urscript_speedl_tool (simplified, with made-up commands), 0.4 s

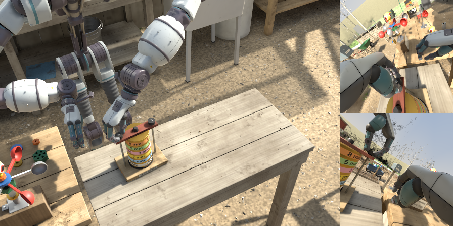R -436 1154 987, 13 79 -60, 16 -61 -77, 11, tips 22 42 154, 33 74 154, 9 74 154. L -258 1071 960, 0 100 -1, 62 1 79, 20, tips 22 -37 153, 34 -77 154, 8 -77 154. Base. Camera 2088, -4 71 70, 100 5 0

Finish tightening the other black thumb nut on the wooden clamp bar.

right: speedl(in_tool([0.000, 0.000, 0.000, 0.00, 0.00, 0.00]), a=5)
right: rq_move(232)
right: set_thumb([0.000, 0.000, 0.000])
right: set_index([0.000, 0.000, 0.000])
right: set_middle([0.000, 0.000, 0.000])
left: speedl(in_tool([0.000, 0.002, 0.005, 0.00, 0.00, 0.93]), a=5)
left: rq_move(244)
left: set_thumb([0.001, -0.002, -0.002])
left: set_index([0.000, 0.000, 0.000])
left: set_middle([0.001, 0.003, 0.000])
set_base([0.000, 0.000, 0.000])
